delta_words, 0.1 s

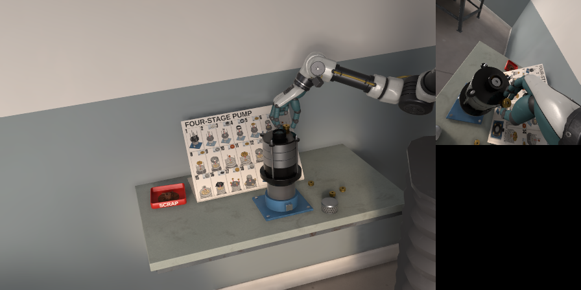R 176 601 1388, 1 100 0, -100 1 -3, 26, tips 14 26 124, 23 68 126, 6 67 125, -10 41 64, -22 39 59. Base. Camera 880, -4 43 90, 100 9 0

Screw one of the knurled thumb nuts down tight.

R away 1 ccw 26 close 1t500500500i501499500m500500500r500500502l501500499 B500500500
